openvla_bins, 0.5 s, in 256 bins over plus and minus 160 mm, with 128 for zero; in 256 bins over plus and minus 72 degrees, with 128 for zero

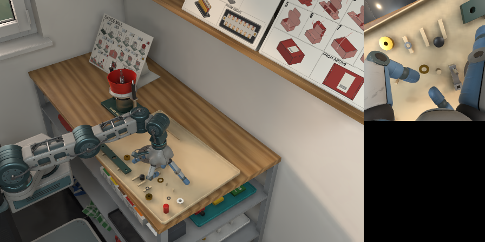R -89 217 1674, -1 78 63, 48 -55 69, 30, tips 0 -25 127, 124 0 138, 0 25 127, -124 0 138. Base. Camera 1263, 1 -78 -63

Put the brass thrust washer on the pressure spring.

128 128 128 128 128 128 48 128 128 128 128 128 128 128 128 128 128 128 128 128 128 128
